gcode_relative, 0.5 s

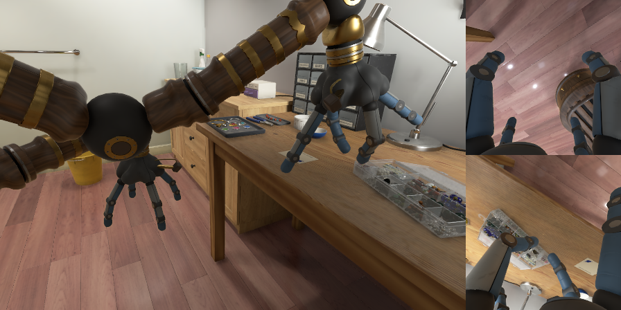R 860 -451 864, 26 -13 -96, 47 88 0, 35, tips 0 -27 179, 146 0 157, 0 27 179, -146 0 157. L 587 22 597, 0 0 -100, 0 -100 0, 195, tips 0 110 179, 110 0 179, 0 -110 179, -110 0 179. Camera 345 -670 1051, 60 70 -37, 76 -65 1

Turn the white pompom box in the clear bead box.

T1 G91 G1 X0.3 Y0.0 Z-0.7 A0.0 B0.0 C0.0 S35.3
T2 G91 G1 X0.5 Y-0.3 Z-16.1
